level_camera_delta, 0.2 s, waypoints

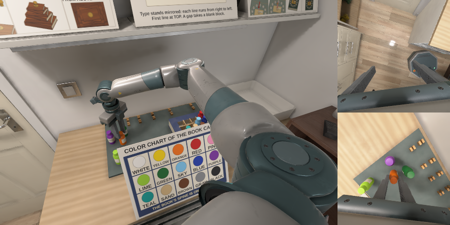R -246 601 507, 0 100 0, 42 0 91, 32. L -654 362 -200, 0 100 0, 71 0 71, 128. Base. Head -45 42. Camera 694, 0 67 74, 100 0 0

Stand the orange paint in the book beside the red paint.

R500500500500500500468 L500500500 B500500500
